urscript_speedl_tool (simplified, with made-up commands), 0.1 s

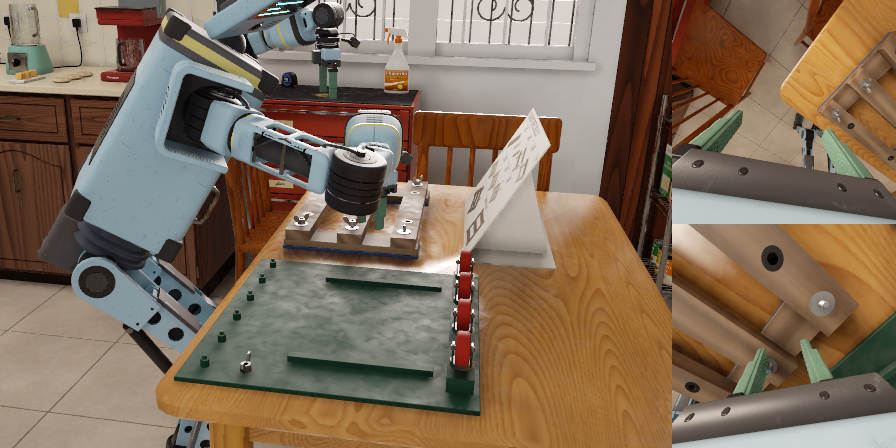R 83 510 1483, 0 100 0, 65 0 -76, 46. L -18 319 2062, 0 100 0, 24 0 -97, 110. Base. Camera 1338, 1 33 94, 100 -2 0

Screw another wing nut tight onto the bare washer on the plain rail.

right: speedl(in_tool([-0.076, 0.040, 0.004, 0.01, 0.00, -0.41]), a=5)
right: rq_move(149)
left: speedl(in_tool([0.000, 0.000, 0.000, 0.00, 0.00, 0.00]), a=5)
left: rq_move(0)
set_base([0.000, 0.000, 0.00])
